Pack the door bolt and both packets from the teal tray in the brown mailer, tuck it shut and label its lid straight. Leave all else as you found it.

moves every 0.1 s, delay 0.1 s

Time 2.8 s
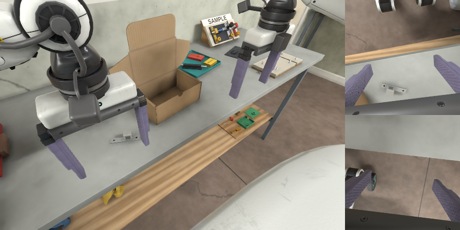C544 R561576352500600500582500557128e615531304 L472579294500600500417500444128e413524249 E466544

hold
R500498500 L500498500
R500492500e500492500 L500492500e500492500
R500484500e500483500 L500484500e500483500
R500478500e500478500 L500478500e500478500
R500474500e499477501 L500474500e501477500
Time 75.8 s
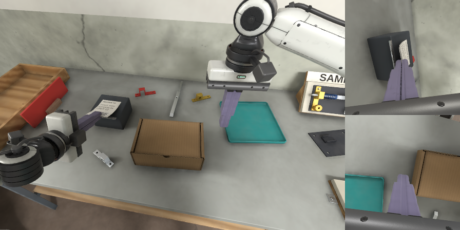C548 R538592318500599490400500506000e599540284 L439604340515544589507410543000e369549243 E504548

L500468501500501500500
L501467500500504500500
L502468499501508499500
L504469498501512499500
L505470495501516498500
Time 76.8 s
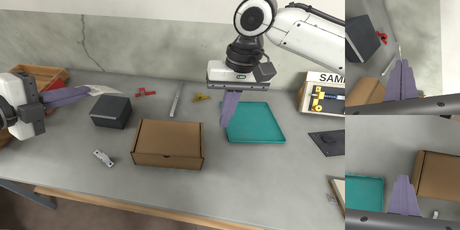C548 R538592318500599490400500506000e599540284 L445576332552537577519407533000e365527224 E504548

L522512479504518497500
L527511484503518498500
L531509489503518500500
L533508492502518501500
L532505494501517501500
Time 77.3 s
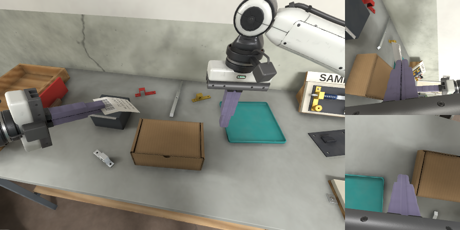C548 R538592318500599490400500507000e599540284 L460581323576531557525405519000e365533231 E504548

L530503496500517502500
L530503499500517504500
L530504500500517505500
L530504500499517505500
L530504499498517505500
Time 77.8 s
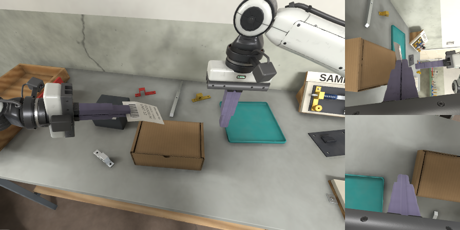C548 R538592318500599490400500506000e599540284 L477583322589536529535407509000e370550247 E504548

L530504499498517505500
L529506499499517504500
L528508499499517503500
L522510499499514502500
L514511499500509501500
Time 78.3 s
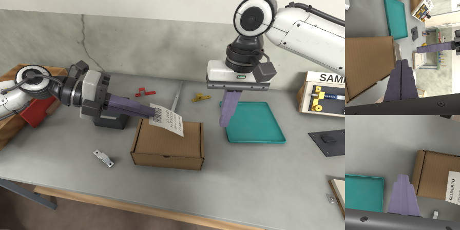C548 R538592318500599490400500506000e599540284 L493586322590543499543410499000e383561267 E504548

L507508500500504500500
L502503500500501500500
hold
hold
L499507501500500500500
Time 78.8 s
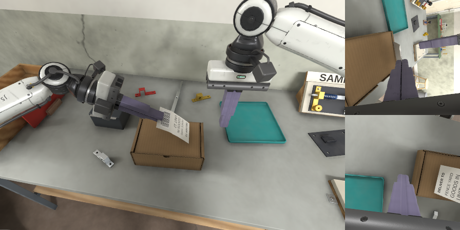C548 R538592318500599490400500506000e599540284 L495589321590544493543410496000e386562269 E504548

R498501500 L498515502500501500500
R490503501e493495504 L496519502
R479505502e485492508 L495518502
R465507504500501500500e474496512 L493517501
R455511505e463501515 L493517501
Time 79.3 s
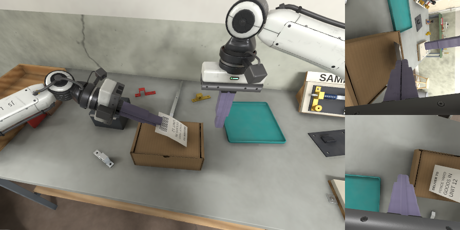C548 R531594319500599490400500507000e592538287 L493597322590543492543410496000e386566268 E504548

R450512505e458504514 L493516501
R451513505e458504511 L494514500
R456515504 L494512500
R465519504 L495510500
R480523503 L498505501
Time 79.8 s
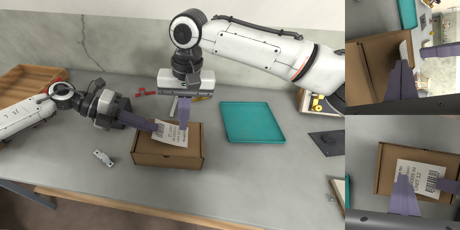C548 R506601321500599489400501507000e570541293 L490605322590543492543410496000e386568266 E504548

R493524501501501501500 L500502501500500501510
R500520500
R501514500
R500508500
hold
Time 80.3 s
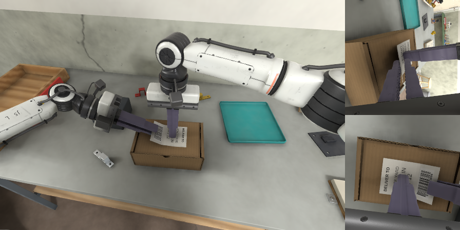C548 R502611322499599490400500508000e569545292 L490606323589544492544410496010e387568267 E504548

hold
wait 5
L500500501
hold
hold
L493500502
